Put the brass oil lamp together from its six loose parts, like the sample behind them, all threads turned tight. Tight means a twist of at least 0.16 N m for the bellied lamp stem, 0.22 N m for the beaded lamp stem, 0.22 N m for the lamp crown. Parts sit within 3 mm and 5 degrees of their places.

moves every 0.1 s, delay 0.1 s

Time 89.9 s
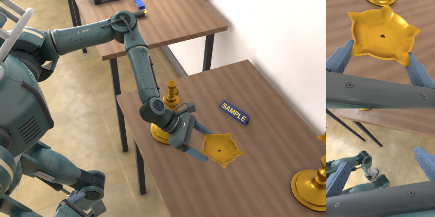C547 R468688347526567570582523448110e397696285 L539715419578559480474500403085e471659492

L480454533499520499500e466470555
L478459538499518498500
L475467544499515499500
L473473548499511499500
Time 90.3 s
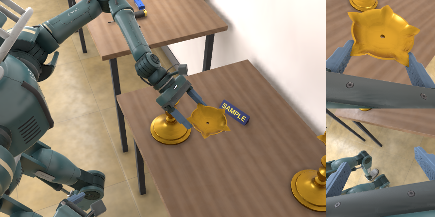C547 R468688347526567570582523448110e397696285 L529696433569558456447499415085e457645516

L473478550499509498500e449507548
L472482551499509498500e447519545
L472486552499509498500
L472488551499509498500
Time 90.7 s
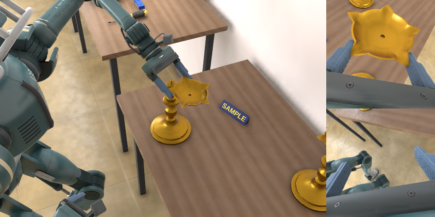C547 R468688347526567570582523448110e397696285 L516687455562556446435500424085e434646537

L475495545498509498500
L480502537498507498500
L487508525499505499500
L493509514
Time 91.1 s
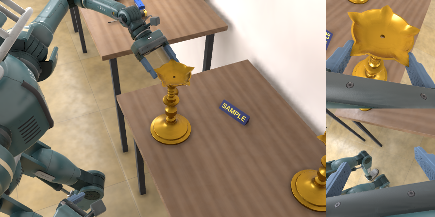C547 R467688347526567570582523448110e396696285 L506686473557553437426500433085e414661548

L498506506500501500500
hold
L500500500499500499500
hold
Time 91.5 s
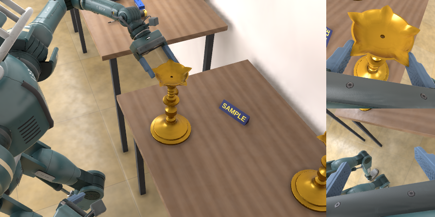C547 R467688347526567570582523448110e397696285 L505688475556554437425500434085e410663549

hold
hold
L499500499498500499500
L499501498497500499500
L500502498
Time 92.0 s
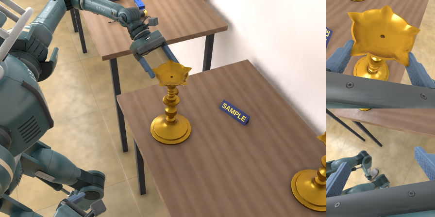C547 R467688347526567570582523448110e397696285 L504689475556552436425500434085e410664549

L500502499
L500502500
L499502500
L499503500
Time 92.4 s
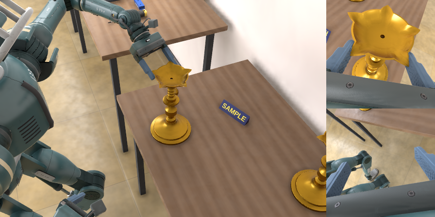C547 R467688347526567570582523448110e397696285 L504690475556552435425499434085e410664549

L500504500
L500506500
L500505500
L499503500
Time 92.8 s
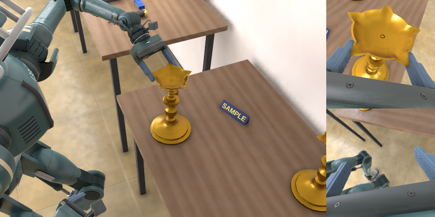C547 R467688347526567570582523448110e397696285 L505692475556552435425499434085e410664549

L499502500
hold
hold
hold
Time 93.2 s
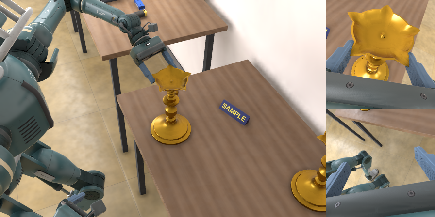C547 R467688347526567570582523448110e397696285 L504694475556551435425499434085e410665549

L500500499
L500501499
hold
L499501500
hold
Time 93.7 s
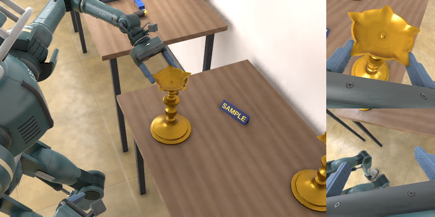C547 R467688347526567570582523448110e397696285 L505694475557551435425499434085e410665549

hold
L500501500501501501519
hold
L500500500500500500500
hold
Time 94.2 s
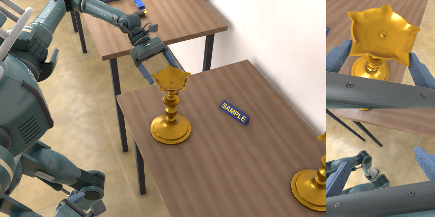C547 R467688347526567570582523448110e397696285 L504694474556552435425499434099e410665549

L498498502
L495494506
L492491511500497504500
L492490515500493512500
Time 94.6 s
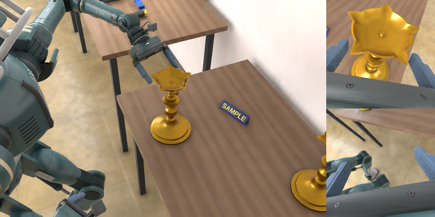C547 R467688347526567570582523448110e397696285 L503693476556551435425499434104e408665549

L495490516499488520494
L499491518499483526500
L503491518499479529490
L506491518500476529500
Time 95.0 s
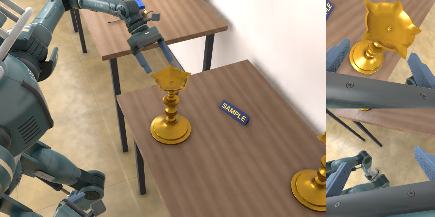C547 R467688347526567570582523448110e397696285 L501689482550565443440479423098e409664549

L508493518502474527496e523472491
L510492518503473526500
L511492518504472525495
L513495518505471523500
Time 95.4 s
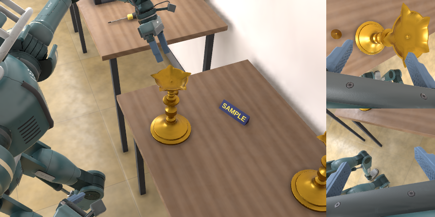C547 R467688347526567570582523448110e397696285 L504685490536584460485462408090e419653545

L514500519507470521495
L513507518508469519500
L511513516509468517495
L508519514511468516500e527492480
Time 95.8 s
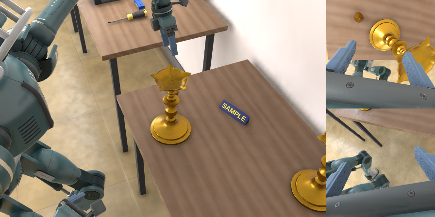C547 R467688347526567570582523448110e397696285 L509685498518596480538474411080e431642537

L506529511511473513490e524501484
L507542509508480508500e520514491
L506552508505488504493
L504558505
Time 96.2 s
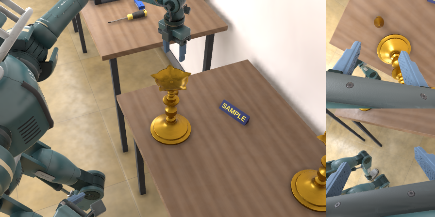C547 R467689347526567570582523448110e397696285 L513698503501600498574498433065e442643530

L502555502
L501549501
L501538501
L501526500e503514501
